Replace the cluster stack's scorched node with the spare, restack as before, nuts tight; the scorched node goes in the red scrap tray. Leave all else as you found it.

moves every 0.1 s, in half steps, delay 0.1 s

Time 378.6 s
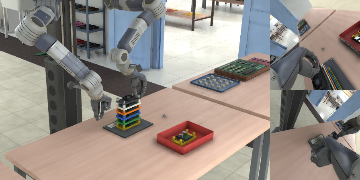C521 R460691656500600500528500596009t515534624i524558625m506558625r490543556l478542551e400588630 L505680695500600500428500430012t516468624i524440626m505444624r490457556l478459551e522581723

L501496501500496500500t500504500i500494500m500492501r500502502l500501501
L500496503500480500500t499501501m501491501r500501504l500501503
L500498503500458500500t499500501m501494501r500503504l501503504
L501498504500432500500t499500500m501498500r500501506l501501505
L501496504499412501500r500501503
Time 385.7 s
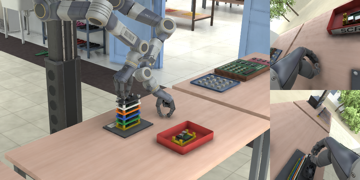C521 R489676678500600499434499425009t515534624i524558625m506557625r490543556l478542551e462578660 L539716718500600499400500502024t515472624i524433626m506434625r490460566l478461559e540619775

Le496502501
hold
hold
R497498500500500500500
hold
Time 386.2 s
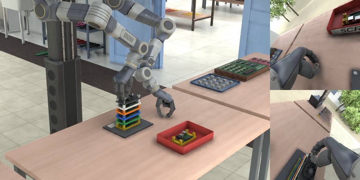C521 R489676678500600500434500425009t515534624i524558625m506557625r490543556l478542551e462579659 L539716718500600500400500501024t515472624i524433626m506434625r490460566l478461559e540619775

hold
L496498498
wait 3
R499500499 Lt500496500i500506500m500505500
R499504499 L497500500500498500500
R497506500 Lt500496500i500507500m500505500
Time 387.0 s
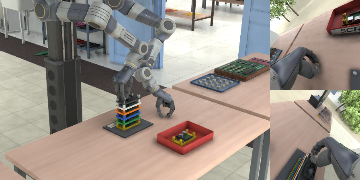C521 R489677678500600500434500425009t515534624i524558625m506557625r490543556l478542551e462579659 L539716718500600500400500502022t515472624i524435626m506435625r490460566l478461559e540619775

R497504500 Lt500496500i500506500m500505500
R497504500 Li500506500m500505500
R497504500 Lt500501500i500507499m500501499
Lt500497499i499503499m500502499
Lt501490497i499503498m500503498r500500498l501500499
